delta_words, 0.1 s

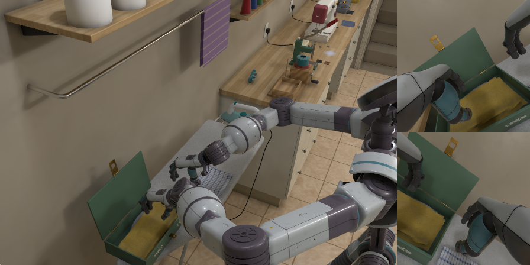R -49 1184 1270, -14 99 8, -88 -16 44, 50, tips 21 23 153, 30 93 154, 6 93 154. L -146 1185 1082, -14 99 7, 87 16 -46, 49, tips 21 -23 153, 30 -93 154, 6 -93 154. Base. Camera 2210, 1 59 81, 100 -2 0

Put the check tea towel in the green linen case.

R right 35 down 2 away 54 tipnear 1 tipright 2 open 1t500500500i500500500m500500500 L right 32 down 2 away 52 tipnear 1 tipright 2 open 1t500500500i500500500m500500500 B500500500
